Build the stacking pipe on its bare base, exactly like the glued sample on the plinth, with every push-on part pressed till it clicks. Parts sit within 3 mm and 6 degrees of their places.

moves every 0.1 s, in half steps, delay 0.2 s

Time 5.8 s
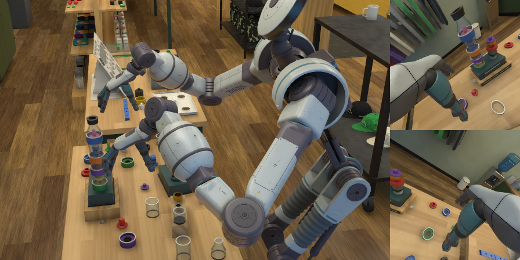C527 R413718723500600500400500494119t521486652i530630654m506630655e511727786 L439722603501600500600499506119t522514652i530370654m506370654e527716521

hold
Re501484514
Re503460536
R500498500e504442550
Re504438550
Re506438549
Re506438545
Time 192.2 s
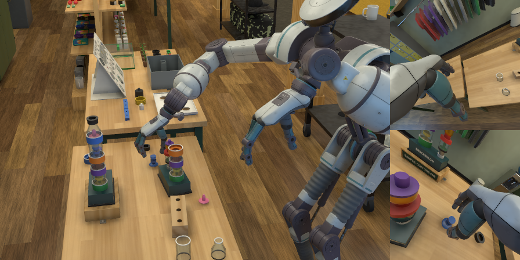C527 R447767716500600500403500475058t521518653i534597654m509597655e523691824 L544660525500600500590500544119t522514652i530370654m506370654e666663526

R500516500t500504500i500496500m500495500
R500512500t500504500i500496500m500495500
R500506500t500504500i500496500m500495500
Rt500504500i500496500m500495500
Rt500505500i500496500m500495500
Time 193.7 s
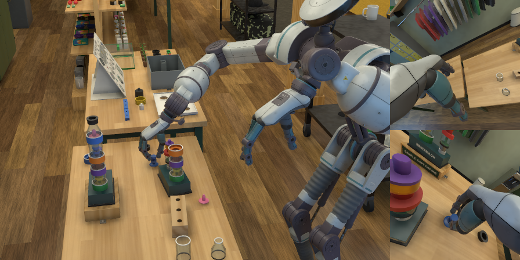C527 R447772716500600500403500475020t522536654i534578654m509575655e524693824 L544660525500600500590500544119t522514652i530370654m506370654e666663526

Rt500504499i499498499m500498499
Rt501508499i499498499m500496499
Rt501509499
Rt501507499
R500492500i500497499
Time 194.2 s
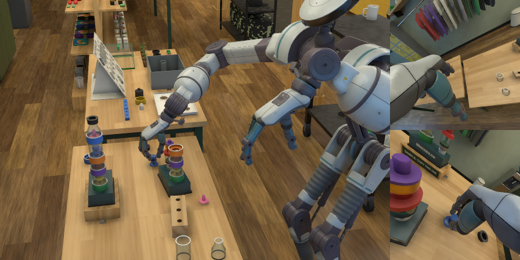C527 R447772716500600500403500475018t521537653i534576655m509574655e524693824 L543660525500600500590500544119t522514652i530370654m506370654e666663526

R500482500
R500466500
R502450498t500507498
R503430496
R503414492e493468505
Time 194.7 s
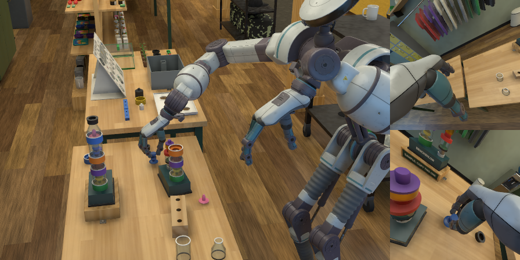C527 R447768716500600500403500475018t522537654i534576655m509575655e524692824 L543660525500600500590500544119t522514652i530370654m506370654e666663526

R507402485500498500500i499496499e491466503
R512398480500496498500m500496498
R515398472500494498500t501508498m500495498
R520402465500494498500
R524404453500494500500
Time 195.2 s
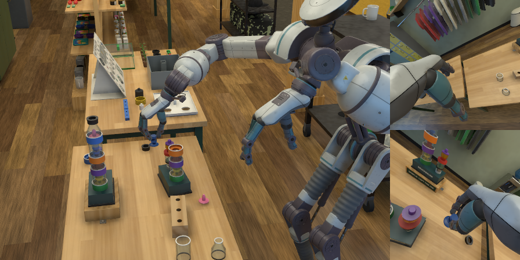C527 R449742713500600500404500474018t522537653i534576655m509574654e522684825 L544660525500600500590500544119t522514652i530370654m506370654e666663526

R530412444502492500500
R536422435502490500500e460494461
R541430428500488498500e456498450
R544438422500488498500e453506441
R547448417500488500500e451510433
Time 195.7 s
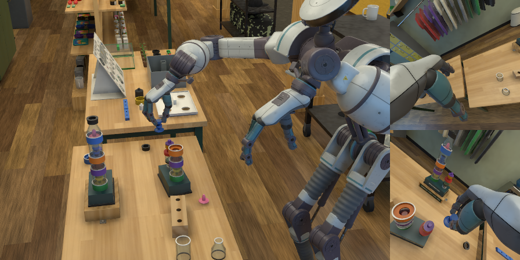C527 R457719699499600500406499466017t522537653i534576655m509574654e515683818 L543661525500600500590500544119t522514652i530370654m506370654e666663526

R547458417500488500500e453510431
R545468418500488498500e456510429
R541482428500488500500
R535500439500490500500
R526516458500494500500
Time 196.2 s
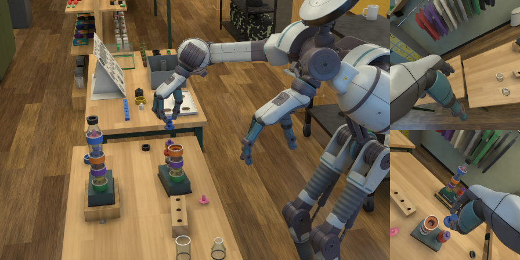C527 R469707677500600500410500456017t522537653i534576655m509574654e503685801 L543660524500600500590500544119t522514652i530370654m506370654e666663526

R515528474498496500500
R506528489
R503518496
R500508500
R500504500
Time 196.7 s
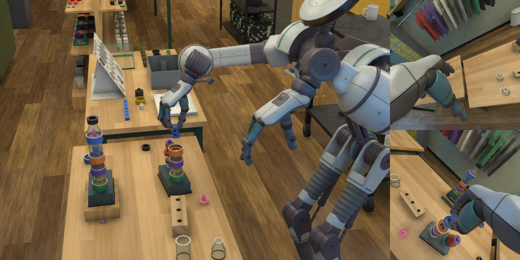C527 R474712669500600500412500452017t522537653i534576655m509574654e499689792 L543660525500600500590500544119t522514652i530370654m506370654e666663526

hold
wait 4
R500510500
R502520502
R501530504
R500534502
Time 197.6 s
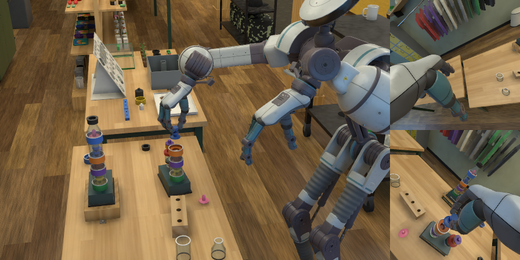C527 R474714669500600500412500452017t522537653i534576655m509574654e500690793 L544660525500600500590500544119t522514652i530370654m506370654e666663526

R500536502498500500500e508508512
R500532502
R500524500
R500520500
R500516500
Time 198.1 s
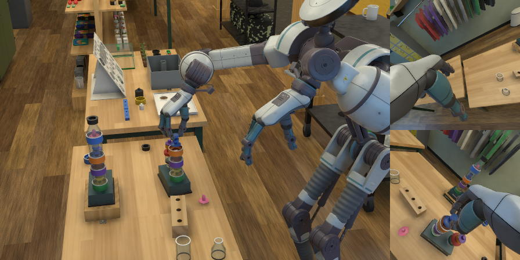C527 R474722669500600499412500452017t522537653i534576655m509574654e502693795 L543661525500600500590500544119t522514652i530370654m506370654e666663526

R500512500
R500510500
R500508500
R500506500
hold
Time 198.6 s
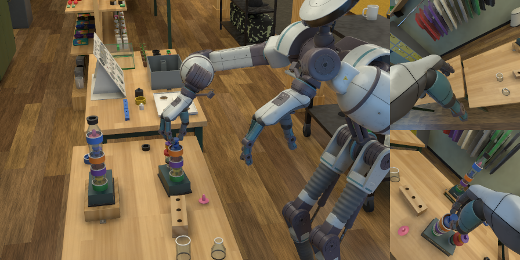C527 R474726669500600499412500452017t522537653i534576655m509574654e503694796 L543660525500600500590500544119t522514652i530370654m506370654e666663526

hold
hold
R500498500t500504499i500498499m500498499
Rt499500500i500499500m500499500
R500498500t500499500i500501500m500501500
hold
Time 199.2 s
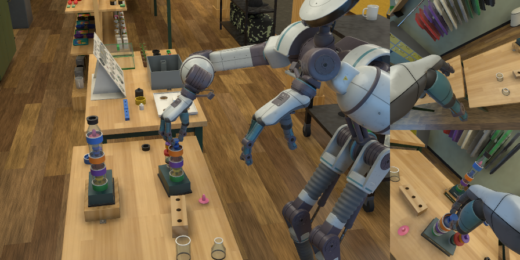C527 R474727669500600499412500452018t522537653i534576654m509574654e503695796 L543660525500600500590500544119t522514652i530370654m506370654e666663526

Rt500499500i500502500m500501500
R500498500i500502500m500502500
R500492500t500495500i500505500m500506500
R500482498t500493500i500508500m500511500
R501470494t500490500i500511500m500512500
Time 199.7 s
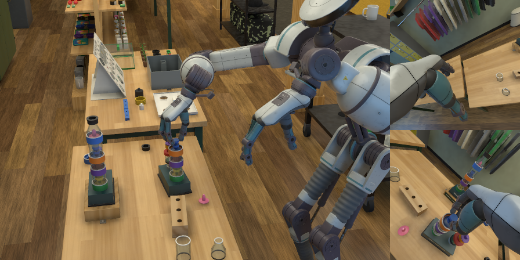C527 R474726669500600499412500452022t522535653i534578655m509577655e503695796 L543660525500600500590500544119t522514652i530370654m506370654e666663526

R500462488t500490500i500512500m500512500
R504472468500504498500t500489500i500511500m500511500
R504486444500506500500t500489500i499511500m500511500e471504434
R506504420502508500500t500489500i499510500m500511500e467514411
R508516406502510500500t500493500e468522395
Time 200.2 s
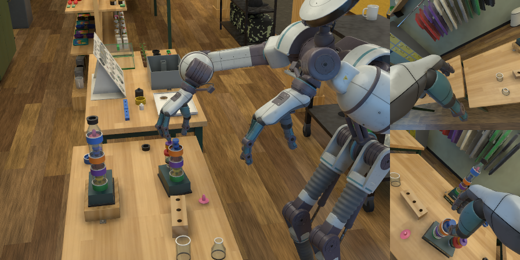C527 R475719665501600498411500454054t521520654i534594655m510594655e500693791 L544660525500600500590500544119t522514652i530370654m506370654e666663526

R510526396500510500500t500497500i500504500e471528385
R511530392500510500500e478528382
R511530392500512502500e484524380
R511528392500512502500e492522381
R511530392500512502500e498520382
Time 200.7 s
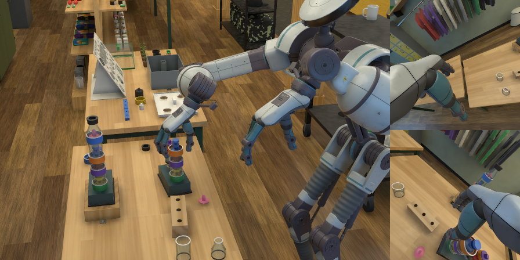C527 R477725638501600499408501462071t521512654i533603655m510603655e492699763 L543660524500600500590500544119t522514652i530370654m506370654e666663526

R509530390500510502500e502516383
R509532390500510502500e508514386
R511530392500512502500e514512387
R511530392500512502500e520508388
R511532392500510502500e525508391
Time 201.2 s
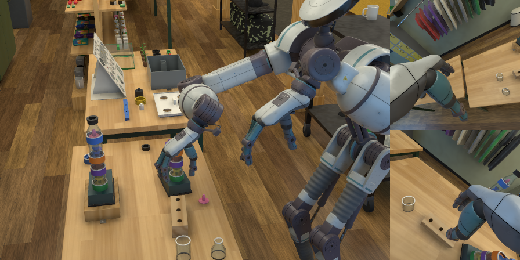C527 R479733609501600500404501472071t521512654i533603655m510603655e492704732 L543661524500600500590500544119t522514652i530370654m506370654e666663526

R509532392500510502500e531504392
R508532394498512502500e535502392
R508536396498512502500e540502397
R509546402500510502500e543506404
R507550416500508502500e543508418
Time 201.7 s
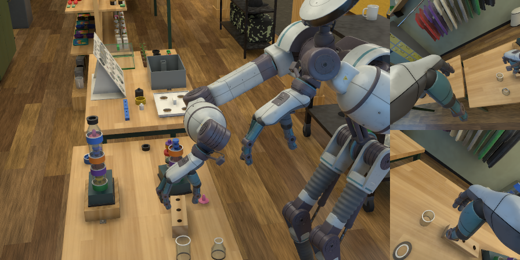C527 R481740583501600500402501482071t521512654i533603655m510604655e499705701 L543660525500600500590500544119t522514652i530370654m506370654e666663526

R505554434498506502500e537508437
R502550456498504502500e523498461
R500546476e509490481
R497534491498502502500e499488496
R498522498e496490501
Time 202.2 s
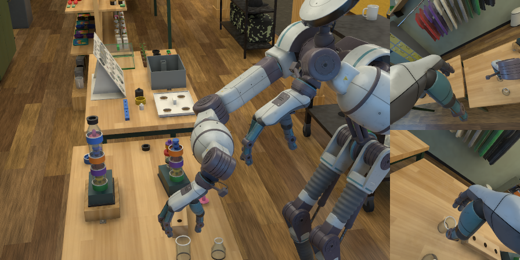C527 R483755562501600501401501489071t521512654i533603655m510604655e509705681 L544661524500600500590500544119t522514652i530370654m506370654e666663526

R498512500e495494503
hold
hold
hold
hold
hold
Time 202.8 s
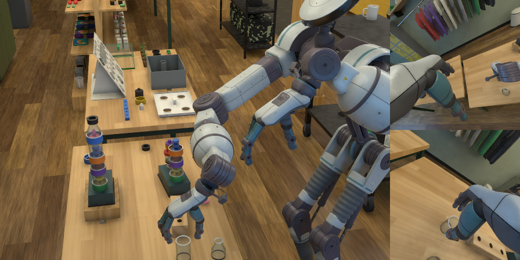C527 R483759562500600500401500489071t521512654i533603655m510604655e509703680 L544660524500600500590500544119t522514652i530370654m506370654e666663526

hold
R503506509t500504500i500497500m500496500
R503510517t500506500i500495500m500495500
R503518519m500495500
R501524516t500504500i500495500m500495500
R500530510t500503500i500495500m500495500
R500528502t500504500i500495500m500495500
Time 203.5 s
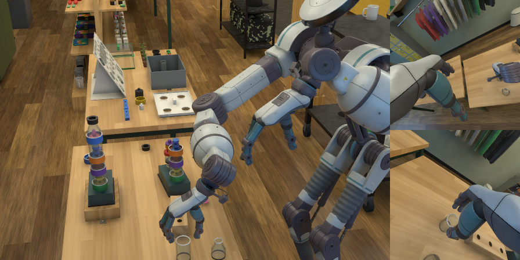C527 R484761564500600500401500489062t521517654i533599655m509599655e508705682 L543660525500600500590500544119t522514652i530370654m506370654e666663526

R500522498i500495500m500495500
R502514500t500504500i500495500m500495500
R500508500t500504500i500495500m500495500
Rt500505500i500495500m500494500
R500500500t500500499i500495500m500494500
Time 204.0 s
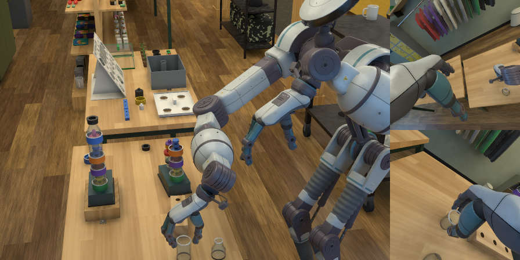C527 R484767565500600500401500489050t522522654i533592655m509592655e509708684 L544661524500600500590500544119t522514652i530370654m506370654e666663526

Rt500502499i500499499m500499499
Rt500508499i500498499m499498499
Rt501514498i500497499m499497498
Rt501514498i500495499m500495498
Ri499494499m500494498
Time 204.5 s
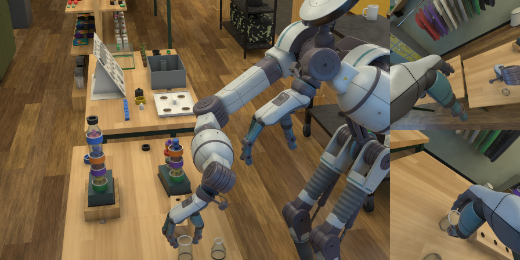C527 R484767565500600500401500489045t521523653i534588654m509588654e509708684 L543661525500600500590500544119t522514652i530370654m506370654e666663526

hold
R500492500
R500482502
R499466504e489482506
R500452510500498500500e482476511
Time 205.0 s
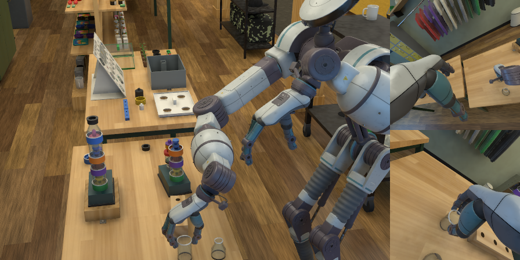C527 R484767566500600500401500489043t522525653i533588654m509588654e509708684 L543661525500600500590500544119t522514652i530370654m506370654e666663526

R498436524500496500500e474472524
R495426538500496500500e467472539
R492420556500494500500e462472554
R492422570500492498500e458472568
R492428580500492498500e458474578
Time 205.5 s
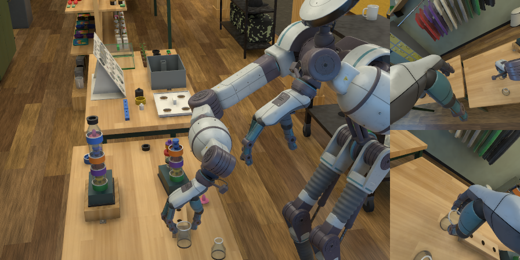C527 R483753570500600500401500487043t522525653i533588654m509588654e503702689 L544660524500600500590500544119t522514652i530370654m506370654e666663526

R491434586502492498500e461476583
R488436589502490498500e464476587
R488442591502490498500e470478590
R489446596502490498500e473480595
R489448596500490498500e477478596
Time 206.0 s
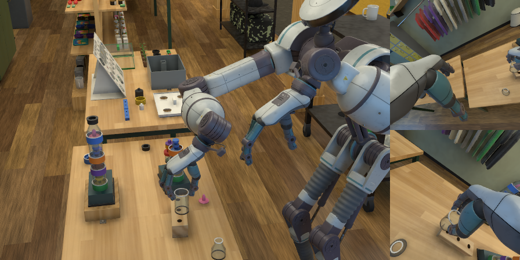C527 R481734591500600499402499479043t522525653i533588654m509588654e493696710 L543660525500600500590500544119t522514652i530370654m506370654e666663526

R489450598500490498500e481478598
R489450598502490498500e487476599
R489452598502490498500e491474598
R489450598502490498500
R489452598500490498500
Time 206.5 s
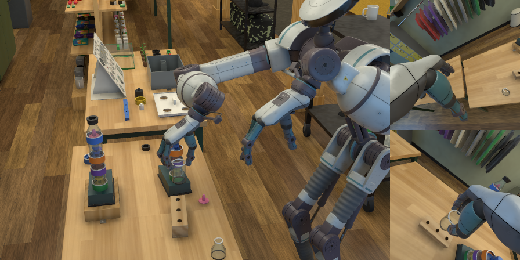C527 R479722614500600499404499471043t522525653i533588654m509588654e487690736 L543661525500600500590500544119t522514652i530370654m506370654e666663526

R489450598500488498500
R489452598502488498500e510470603
R489452598502490498500e515468602
R489458596500490500500e521472601
R490468592500490498500e526480598
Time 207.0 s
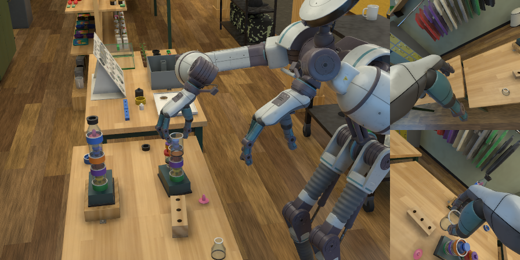C527 R476707642500600500408500461043t522525653i533588654m509588654e488684763 L543660525500600500590500544119t522514652i530370654m506370654e666663526

R490482581500492498500e529486588
R490496567500494498500t500512498e529492576
R494516548500496500500e525500557
R497530530500496500500
R498528514
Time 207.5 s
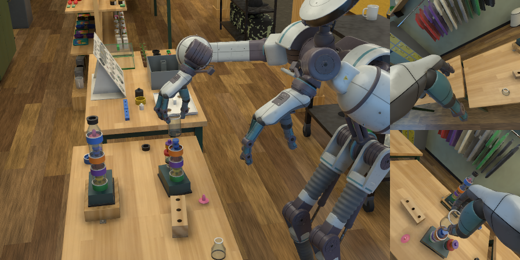C527 R474700665500600500412500453043t522525653i533588654m509588654e495679788 L544660525500600500590500544119t522514652i530370654m506370654e666663526

R499518504
R500510500
hold
hold
hold
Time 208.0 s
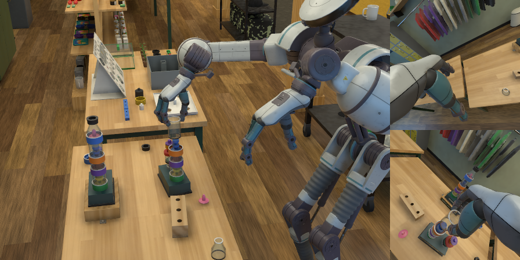C527 R474706669500600500412500452043t521525653i533588654m509588654e498681794 L543660524500600500590500544119t522514652i530370654m506370654e666663526

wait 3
R502510500
R504520499
R504530499
R502534498
R500536500
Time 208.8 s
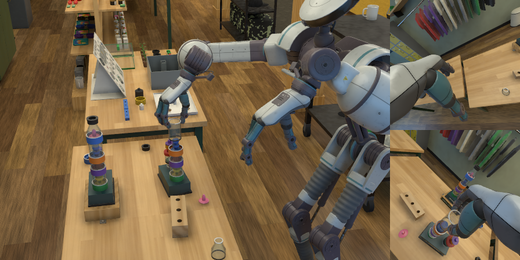C527 R474708669500600500412500452043t521525653i533588654m509588654e498682794 L544660525500600500590500544119t522514652i530370654m506370654e666663526

R500532500
R500524500
R502520500
R502516500
R500514500
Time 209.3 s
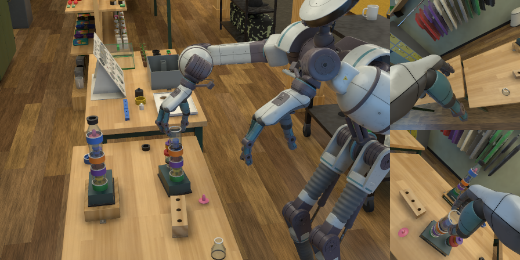C527 R474717669500600500412500452043t521525653i533588654m509588654e499685795 L543660525500600500590500544119t522514652i530370654m506370654e666663526

R498512500
R500512500
hold
hold
hold
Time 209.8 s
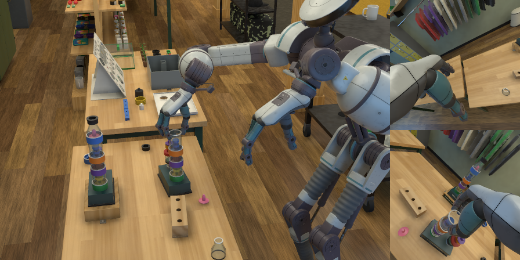C527 R474720669500600500412500452043t521525653i533588654m509588654e500687795 L543660525500600500590500544119t522514652i530370654m506370654e666663526

Rt500515497i499492498m500493498
R500502500t501525494i499487497m500488496
R500504500t502532492i498483496m500484495e500494500
R500506500
R500514500500500498500t503532491m499484495
R500524500
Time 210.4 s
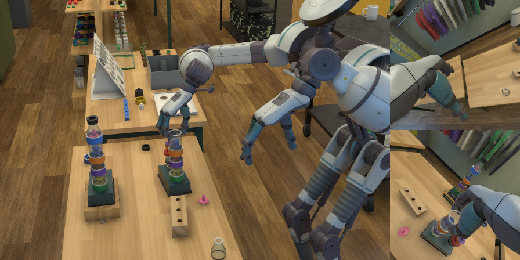C527 R474720669500600500412500452042t521526653i534587654m509587654e500687795 L544660525500600500590500544119t522514652i530370654m506370654e666663526

R500534500
R500542500
R500542502
hold
hold
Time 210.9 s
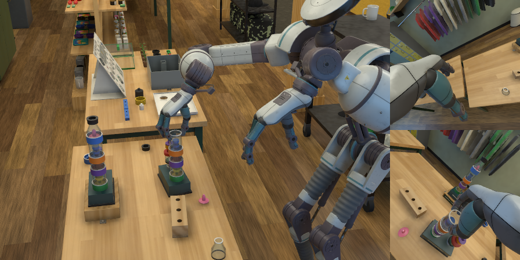C527 R474721669499600499412499452041t520526652i533587654m509587653e500687795 L544660525500600500590500544119t522514652i530370654m506370654e666663526

hold
R500530500t503525495i499488498m500489497
R500522500t501509499i500496499m500496499
R498516500502500498500t500499500i500501500m500499500
R500510500m500501500
R500506500
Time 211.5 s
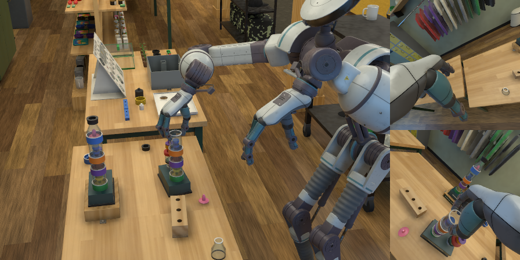C527 R474721669500600499412499452041t520525652i534587654m509587653e500687795 L544660525500600500590500544119t522514652i530370654m506370654e666663526

R502500500t501500500i500501500m500501500
R502496500t500498500i500503500m500503500
R500494500t501494500i500509500m500508500
R500488500t501490500i500513500m500514500
R500480500t501489501i500513501m500513501
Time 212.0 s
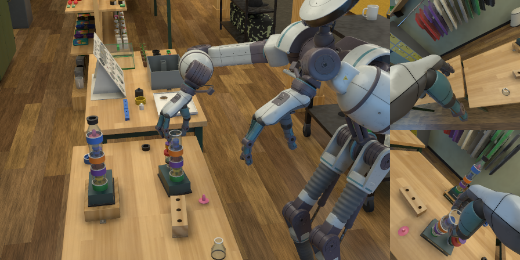C527 R474722669500600500412500452047t520522652i534590654m509590653e500688795 L544660525500600500590500544119t522514652i530370654m506370654e666663526

R500464500t501491501i500510501m500510501
R496452501i500505500e492474497
R486450508500502500500
R473460516
R453480526500504500500
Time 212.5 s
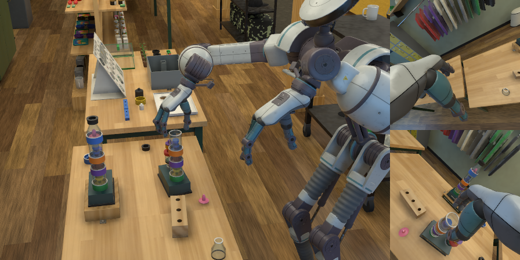C527 R474714669500600500412500452076t521509653i534606655m509606654e499684794 L543660525500600500590500544119t522514652i530370654m506370654e666663526

R435500537500506500500
R421522545500508500500t500501500
R412536548500510500500
R410546549500510500500e517502529
R412550550500508500500
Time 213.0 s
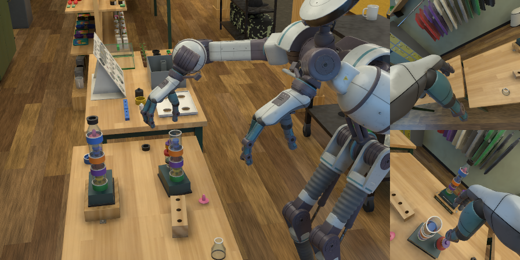C527 R460711676500600500410500456077t521509653i534606654m509606654e501682799 L544660525500600500590500544119t522514652i530370654m506370654e666663526

R412550550500508502500
R412550552500510502500
R412550552500510502500
R410550549500508502500
R411548547500508502500e500506498
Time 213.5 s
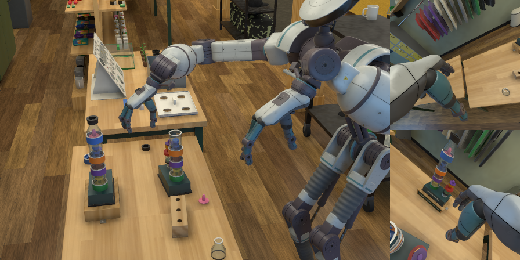C527 R437723690501600500407501464077t521509653i534606654m509606654e505684805 L544660525500600500590500544119t522514652i530370654m506370654e666663526

R412550548500508502500e499506496
R412550548500510502500e496512489
R412552548500510502500e495516485
R411550547500508502500e491514480
R410548549502508502500
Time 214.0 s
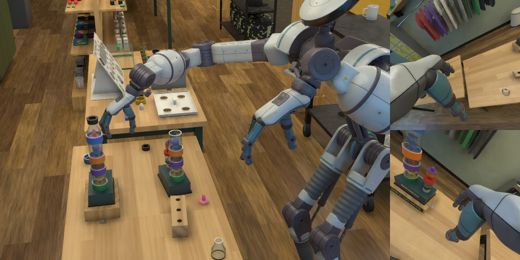C527 R413736703501600500404501471077t521509653i534606654m509606654e505686804 L544660525500600500590500544119t522514652i530370654m506370654e666663526

R412550548502510502500
R415552546499510504500
R417558544499508504500
R421562543502508502500
R435564533502506502500
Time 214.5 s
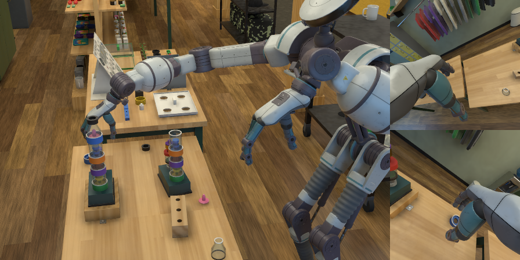C527 R389750716501600500402501479077t521509653i534606654m509606654e502691796 L543660525500600500590500544119t522514652i530370654m506370654e666663526

R449564524500506502500e487518459
R467558517
R480548509
R491534503
R496522501
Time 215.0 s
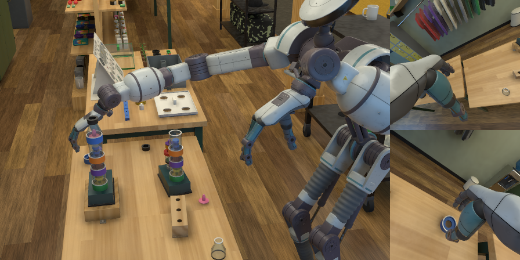C527 R373766725501600500401501484077t521509653i534606654m509606654e498696785 L543661524500600500590500544119t522514652i530370654m506370654e666663526

hold
hold
hold
R500500498
hold
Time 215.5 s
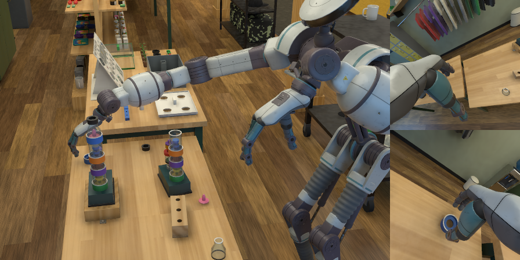C527 R372771726500600500401500485077t521509653i534606654m509606654e498698783 L543660525500600500590500544119t522514652i530370654m506370654e666663526

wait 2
R504504503t500503500i500496500m500497500
R510510504t500504500i500494500m500495500
R509516506t500504500
R507522505t500504500i500495500m500495500
R506524503t500504500i500495500m500495500
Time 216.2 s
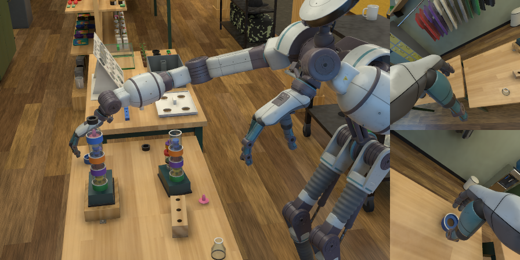C527 R373772726500600500401500484070t521512653i534602654m509603654e498699783 L543660525500600500590500544119t522514652i530370654m506370654e666663526

R502524500t500504500i500495500m500495500
R500518500t500504500i500495500m500495500
R500514500t500504500i500495500m500495500
Rt500504500i500495500m500495500
Rt500504500i500495500m500495500
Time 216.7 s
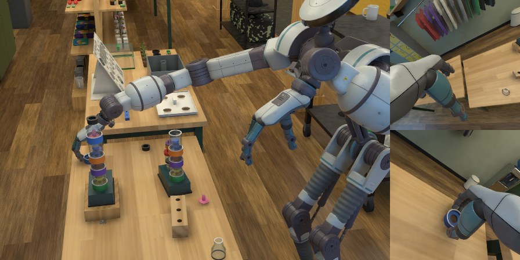C527 R374778727500600500401500484057t522518653i534595654m509596654e499701783 L543660524500600500590500544119t522514652i530370654m506370654e666663526

Rt500499500i500501500m500499500
Rt500504500i500499500m500499500
Rt500509499i499497500m500497499
Rt501513498i499495499m500495498
hold
Rt501513498i500493499m500493498
hold
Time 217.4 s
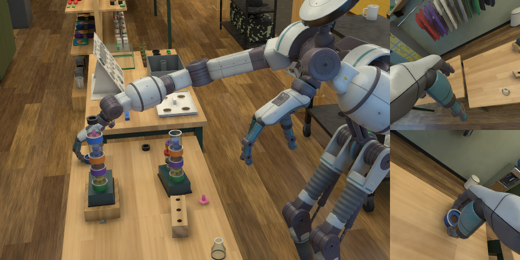C527 R374778726500600500401500484051t522521653i533592655m509592654e499702783 L543660525500600500590500544119t522514652i530370654m506370654e666663526

R500492500t500512499
R500484498m500493499
R505468497
R511454494e502476523
R525436486500498500500
